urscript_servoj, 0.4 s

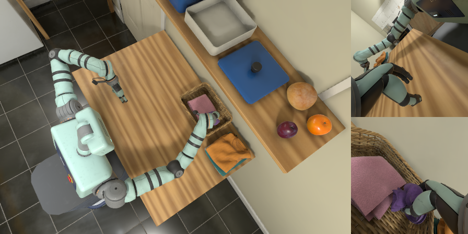R joints 91 32 -26 58 64 -96 54, 780 -154 52, 1 0 -100, 100 4 2, 10, tips 12 28 105, 18 51 105, 4 50 105. L joints 43 96 1 135 147 -80 -1, 389 209 102, 0 0 -100, -17 99 0, 39, tips 12 -13 104, 18 -65 105, 3 -66 105. Torso joints 86. Base. Camera 322 -308 1221, 23 22 -95, 84 -54 8
servoj([1.5952, 0.5544, -0.4593, 1.0139, 1.1257, -1.6767, 0.9435]) # right
rq_move(224) # right
set_thumb([0.012, 0.028, 0.105]) # right
set_index([0.018, 0.051, 0.105]) # right
set_middle([0.004, 0.050, 0.105]) # right
servoj([0.7577, 1.6724, 0.0256, 2.3495, 2.5575, -1.3883, -0.0184]) # left
rq_move(130) # left
set_thumb([0.012, -0.013, 0.104]) # left
set_index([0.018, -0.065, 0.105]) # left
set_middle([0.003, -0.066, 0.105]) # left
set_torso([0.086])
set_base([0.000, 0.000, 0.0000])

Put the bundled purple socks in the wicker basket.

servoj([1.5512, 0.5583, -0.4631, 1.0058, 1.1058, -1.6217, 0.9063]) # right
rq_move(233) # right
set_thumb([0.013, 0.030, 0.104]) # right
set_index([0.018, 0.049, 0.105]) # right
set_middle([0.004, 0.049, 0.105]) # right
servoj([0.7542, 1.6722, 0.0284, 2.3493, 2.5577, -1.3884, -0.0193]) # left
rq_move(131) # left
